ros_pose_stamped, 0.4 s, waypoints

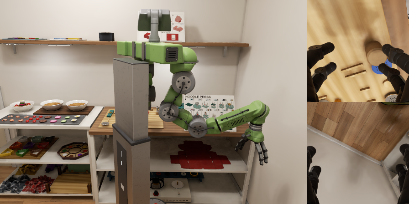R 378 -423 926, 0 0 -100, 0 100 0, 126, tips 18 -74 147, 18 74 147, -18 74 147, -18 -74 147. L 204 502 907, 1 1 -100, -82 -58 -1, 74, tips 18 45 146, 18 -45 147, -18 -45 146, -18 44 147. Base. Camera -572 -1002 1522, 49 82 -30, 86 -51 1
right_pose: {position: {x: 0.3785, y: -0.4231, z: 0.9259}, orientation: {x: 0.000, y: -1.000, z: 0.000, w: 0.001}}
right_gripper: {position: 0.1261}
right_thumb: {thumb_x: 0.0184, thumb_y: -0.0738, thumb_z: 0.1467}
right_index: {index_x: 0.0184, index_y: 0.0737, index_z: 0.1467}
right_middle: {middle_x: -0.0184, middle_y: 0.0737, middle_z: 0.1467}
right_ring: {ring_x: -0.0184, ring_y: -0.0737, ring_z: 0.1467}
left_pose: {position: {x: 0.2042, y: 0.5018, z: 0.9067}, orientation: {x: -0.889, y: 0.459, z: -0.002, w: 0.005}}
left_gripper: {position: 0.0735}
left_thumb: {thumb_x: 0.0182, thumb_y: 0.0448, thumb_z: 0.1461}
left_index: {index_x: 0.0184, index_y: -0.0447, index_z: 0.1466}
left_middle: {middle_x: -0.0184, middle_y: -0.0446, middle_z: 0.1464}
left_ring: {ring_x: -0.0184, ring_y: 0.0443, ring_z: 0.1465}
base: {forward: 0.0000, left: 0.0000, turn_left: 0.000}

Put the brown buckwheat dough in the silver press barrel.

right_pose: {position: {x: 0.3784, y: -0.4232, z: 0.9260}, orientation: {x: 0.000, y: -1.000, z: 0.000, w: 0.001}}
left_pose: {position: {x: 0.1513, y: 0.4981, z: 0.8792}, orientation: {x: -0.887, y: 0.462, z: -0.001, w: 0.000}}
left_gripper: {position: 0.0734}
left_thumb: {thumb_x: 0.0182, thumb_y: 0.0447, thumb_z: 0.1461}
left_index: {index_x: 0.0184, index_y: -0.0450, index_z: 0.1466}
left_middle: {middle_x: -0.0184, middle_y: -0.0453, middle_z: 0.1463}
base: {forward: -0.0001, left: -0.0001, turn_left: 0.000}
